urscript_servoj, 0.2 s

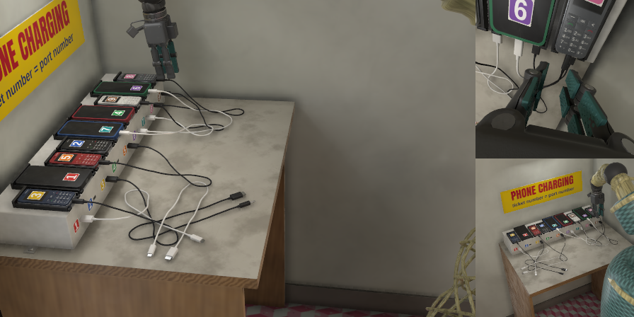R joints 121 21 -27 64 12 -63 -19, 808 -676 128, -10 2 -99, -32 -95 1, 30. Torso joints 637. Base. Camera 825 929 802, -11 -85 -52, -99 15 -4
servoj([2.1194, 0.3583, -0.4684, 1.1108, 0.2159, -1.0935, -0.3403])
rq_move(187)
set_torso([0.637])
set_base([0.000, 0.000, 0.0000])

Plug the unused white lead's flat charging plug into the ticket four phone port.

servoj([2.1476, 0.3188, -0.4561, 1.1696, 0.2126, -1.0707, -0.3369])
set_base([0.000, 0.000, -0.0002])
